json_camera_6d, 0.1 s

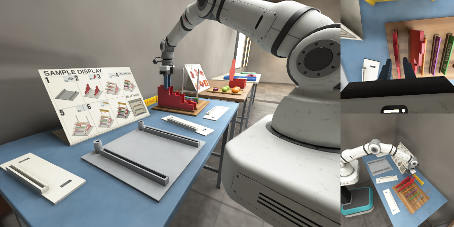R -18 -166 942, -1 95 32, 43 -28 86, 27. Base. Camera 1100, 1 -95 -32
{"arm": {"position": [-0.018, -0.166, 0.942], "rotation": [-0.901, -0.143, 0.410, 0.434, -0.281, 0.856], "gripper": 0.027}, "base": [0.000, 0.000, 0.000]}

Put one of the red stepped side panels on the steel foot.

{"arm": {"position": [-0.019, -0.143, 0.949], "rotation": [-0.901, -0.150, 0.407, 0.434, -0.285, 0.855], "gripper": 0.018}, "base": [0.000, 0.000, 0.000]}
